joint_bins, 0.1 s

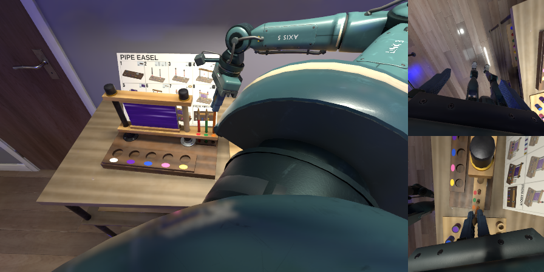R joints 66 110 -76 117 -77 66 139, 302 -469 220, 18 19 -97, 71 -70 0, 8. L joints 105 50 -87 119 -75 98 -110, 376 180 337, 0 0 -100, 0 -100 0, 110. Torso joints 507. Base. Head -56 48. Camera 73 -65 593, 37 -55 -74, -83 -56 0

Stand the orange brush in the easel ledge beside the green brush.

127 127 126 128 127 126 128 0 128 128 128 128 128 128 128 255 128 128 128 128 128 128
